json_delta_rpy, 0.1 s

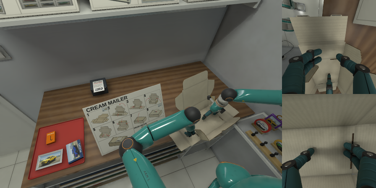R 474 -262 859, 8 -1 -100, 21 -98 2, 76, tips 0 -47 145, 12 46 146, -12 46 147. L 424 -38 897, 14 -23 -96, 98 14 11, 37, tips 0 27 146, 12 -27 147, -12 -27 147. Base. Camera 175 320 1605, 62 -20 -76, -29 -96 1

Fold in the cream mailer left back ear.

{"right": {"grip": 0.64}, "left": {"position": {"x": 13.2, "y": 15.6, "z": -2.2}, "rotation": {"roll": 2.2, "pitch": -1.6, "yaw": -1.7}, "grip": 0.30}}
